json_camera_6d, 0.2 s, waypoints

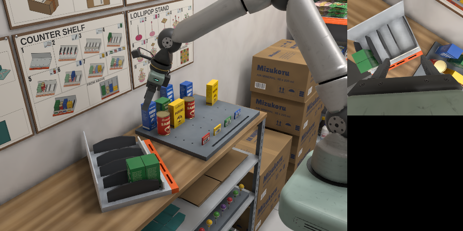R -92 -48 1120, -36 83 43, 1 -45 89, 78. Base. Camera 688, -3 -89 -45
{"arm": {"position": [-0.092, -0.048, 1.120], "rotation": [-0.933, -0.325, -0.152, 0.013, -0.455, 0.891], "gripper": 0.078}, "base": [0.000, 0.000, 0.000]}

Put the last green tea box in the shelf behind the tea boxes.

{"arm": {"position": [-0.079, -0.089, 1.204], "rotation": [-0.936, -0.351, -0.002, 0.169, -0.456, 0.874], "gripper": 0.078}, "base": [0.000, 0.000, 0.000]}
